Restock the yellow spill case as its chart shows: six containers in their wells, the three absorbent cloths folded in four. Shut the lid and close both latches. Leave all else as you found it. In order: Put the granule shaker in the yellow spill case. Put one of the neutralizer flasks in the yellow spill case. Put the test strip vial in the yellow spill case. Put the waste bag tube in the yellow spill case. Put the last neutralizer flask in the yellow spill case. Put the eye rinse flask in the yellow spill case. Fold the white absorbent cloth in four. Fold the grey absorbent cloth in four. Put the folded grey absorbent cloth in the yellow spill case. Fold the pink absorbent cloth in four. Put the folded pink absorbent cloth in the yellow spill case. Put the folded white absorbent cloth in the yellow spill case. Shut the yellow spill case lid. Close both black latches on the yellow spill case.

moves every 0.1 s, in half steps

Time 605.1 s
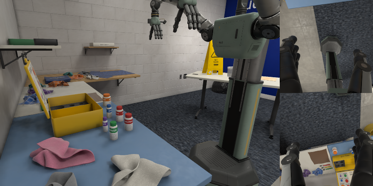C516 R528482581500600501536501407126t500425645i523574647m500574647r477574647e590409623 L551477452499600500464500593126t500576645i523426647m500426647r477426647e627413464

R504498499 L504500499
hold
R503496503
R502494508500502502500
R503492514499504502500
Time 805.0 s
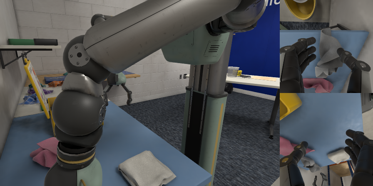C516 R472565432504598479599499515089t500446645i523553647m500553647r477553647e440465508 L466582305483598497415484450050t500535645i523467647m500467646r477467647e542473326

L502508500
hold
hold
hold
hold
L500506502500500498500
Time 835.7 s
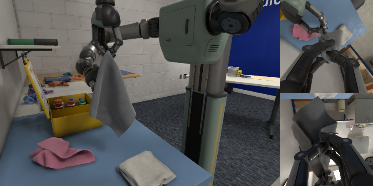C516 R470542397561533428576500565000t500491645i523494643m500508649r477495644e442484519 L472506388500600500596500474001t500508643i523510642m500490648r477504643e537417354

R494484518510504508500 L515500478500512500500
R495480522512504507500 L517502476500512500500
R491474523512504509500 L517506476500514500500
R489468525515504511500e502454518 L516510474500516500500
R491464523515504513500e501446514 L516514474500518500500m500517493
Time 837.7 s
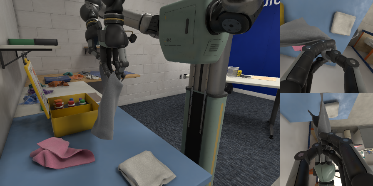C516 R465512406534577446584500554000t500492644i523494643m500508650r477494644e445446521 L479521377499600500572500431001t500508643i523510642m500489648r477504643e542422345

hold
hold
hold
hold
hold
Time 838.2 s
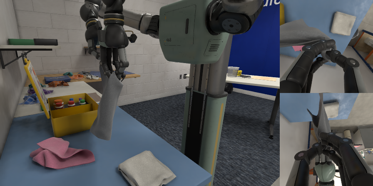C516 R465512406534577446584500554000t500492644i523494643m500508650r477494644e445446521 L479521377499600500572501430001t500507643i523510642m500489648r477504643e543422345

Lt500488493i500498500m500515494r500500499
Lt500501499i500484504m500503497r500487503
Lt500518502i500469505m500487499r500478504
Lt500524503i500467504m500483499r500474503
Lt500524502i500473501m500481499r500481501
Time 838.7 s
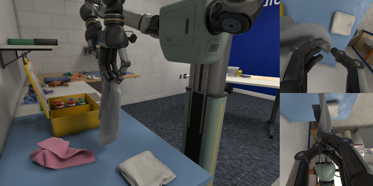C516 R464512406534577446584500554000t500492644i523494643m500508650r477493643e445446521 L479522377500600500572500430030t500523645i523481646m500476647r477482646e543422345

Lt500514501i500480500r500484500
Lt500506500i500491500m500496500
Lt500501500i500498500
hold
Lm500501500
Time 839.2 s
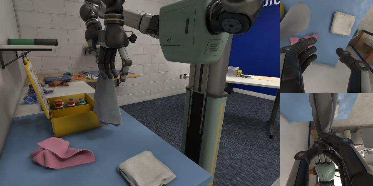C516 R464512406534577446584500554000t500492644i523494643m500508650r477493643e445446521 L479522377500600500572500431046t500532645i523469646m500469647r477470646e542422345

hold
hold
hold
hold
hold
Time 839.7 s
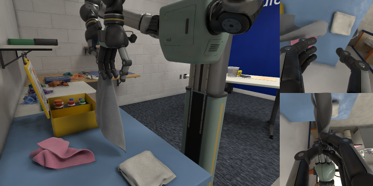C516 R464512406534577446584500554000t500492644i523494643m500508650r477493643e445446521 L479522377500600500572500431046t500532645i523469646m500469647r477469646e542422345

hold
hold
hold
hold
hold
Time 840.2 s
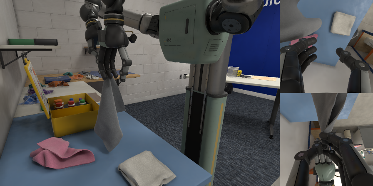C516 R464512406534577446584500554000t500492644i523494643m500508650r477493643e445446521 L479522377500600500572500431046t500532645i523469646m500469647r477469646e542422345

hold
hold
hold
hold
hold
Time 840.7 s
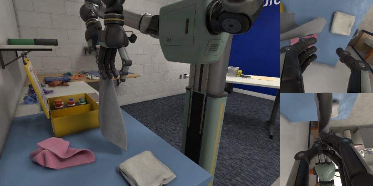C516 R464512406534577446584500554000t500492644i523494643m500508650r477493643e445446521 L479522377500600500572500431046t500532645i523469646m500469647r477469646e542422345

L505500497500506500500t500501500i500499500m500499500r500499500
R502498501502500501500 L510500491499512502500t500505500i500495500m500495500r500495500
R502498501505500503500 L517502484497518505500t500507500i500493500m500493500r500493500
R504498501507500504500 L524502478497526505500
R506498501507500504500 L529504475495532505500
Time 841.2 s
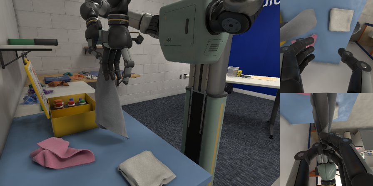C516 R464512406533580449584500554000t500492644i523494643m500508650r477493643e445445520 L483522373496600498559501419057t500538645i523463646m500463647r477463646e546421342

R505498503507500504500 L529508475496534507500
R503496503508502506500 L528516477498534511500
R503496503508502506500 L523518484499534515500
R505498503509500504500 L516516490502532516500e541534457
R503498503509500504500 L513514493505532519500
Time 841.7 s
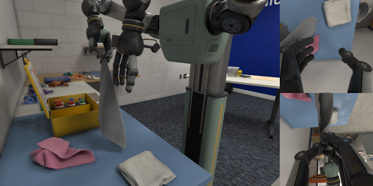C516 R465512407529585455585499553000t500492644i523494643m500508650r477493643e446441516 L488527368484599500531506405059t500539645i523463646m500462647r477463646e557425333

R502496501508500506500 L511514495507530521500
R502496501508500506500 L511514495507530521500
R503498505510500506500 L510518498505530521500e554556457
R503498505509502504500 L510520498505530521500e554566459
R503498503507502504500 L509520496507530519500
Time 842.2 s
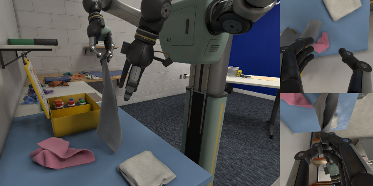C516 R465511408524589462585499552000t500492644i523494643m500508650r477493643e447437512 L490532367466593513501514401059t500539645i523463646m500462647r477463646e573439322

R503498503508500506500 L510520498507530519500e559562470
R503496503508500506500 L510522498507530521500e560570474
R503496503507500504500 L510522498507530521500
R503496503507500504500 L509520496505532521500
R501498506510502506500e509478477 L510522498505532521500e552554492
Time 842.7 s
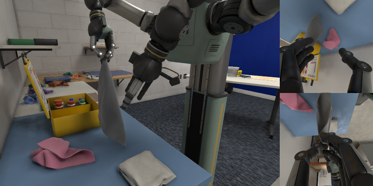C516 R465511408520593468585500552000t500492644i523494643m500508650r477493643e449433507 L492537366455584529469516406059t500539645i523463646m500462647r477463646e589454316

R501498506510502506500 L508522498507530521500e546556493
R503498503507500504500 L510522498507530521500
R503498503507500504500 L510522498507530521500
R501498506510500506500 L508522498507532521500
R501498506508500506500 L506520499507532521500
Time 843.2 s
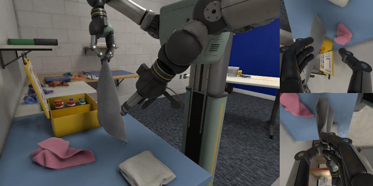C516 R465511409515596476585500552000t500492644i523494643m500508650r477493643e451428502 L494544365451573548441513420059t500539645i523463646m500462647r477463646e599465315

R501498506507500504500 L506520499505530521500
R501496506507502504500 L507520496505530521500e502526500
R503496505508502506500 L508522498507530521500e494524499
R503498505507500504500 L506520499507526519500e485510497
R501498504507500503500 L504516499504524518500e481508496
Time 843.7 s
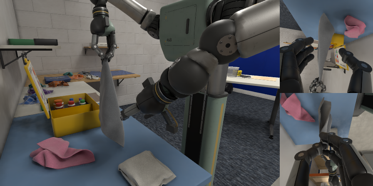C516 R465510410511598483586500551000t500492644i523494643m500508650r477493643e453425498 L495549364454561565420503440059t500539645i523463646m500462647r477463646e599470315

R501498504505500503500 L504510501503518512500e484508500
R501498506503500503500 L503506503504512507500e485502495
hold
L502500501500502502500
hold
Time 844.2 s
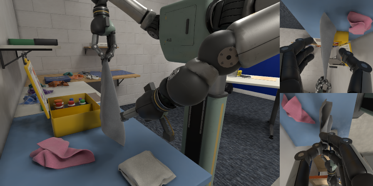C516 R465510410509598485586500551000t500492644i523494643m500508650r477493643e454424496 L496551363456557570416500446059t500539645i523463646m500462647r477463646e597471315

hold
hold
hold
R499500504 L499498504
R499500506 L497498507
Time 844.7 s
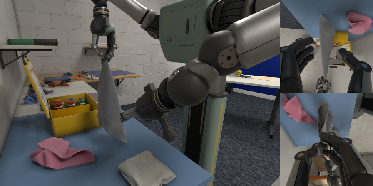C516 R465511410509598485586500551000t500492644i523494643m500508650r477493643e454424496 L495551364456557569416500446059t500539645i523463646m500462647r477463646e597471315

hold
hold
hold
hold
hold
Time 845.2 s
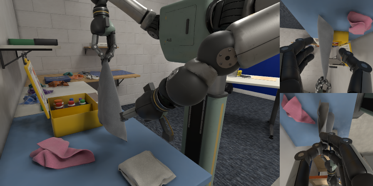C516 R465511411509598485586500551000t500492644i523494643m500508650r477493643e454424496 L495551364456557569416500446059t500539645i523463646m500462647r477463646e597471315

hold
hold
hold
hold
hold
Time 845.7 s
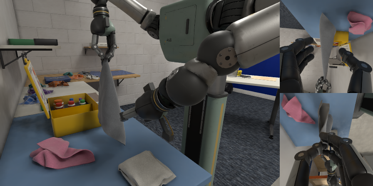C516 R465511411509598485586500551000t500492644i523494643m500508650r477493643e454424496 L495551364456557569416500446059t500539645i523463646m500462647r477463646e597471315

hold
hold
hold
hold
hold
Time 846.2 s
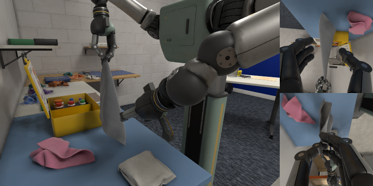C516 R465511411509598485586500551000t500492644i523494643m500508650r477493643e454424496 L495551364456557569416500446059t500539645i523463646m500462647r477463646e597471315

hold
hold
hold
hold
hold
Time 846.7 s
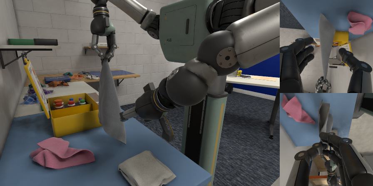C516 R465511411509598485586500551000t500492644i523494643m500508650r477493643e454424496 L495551364456557569416500446059t500539645i523463646m500462647r477463646e597471315

hold
hold
hold
hold
hold
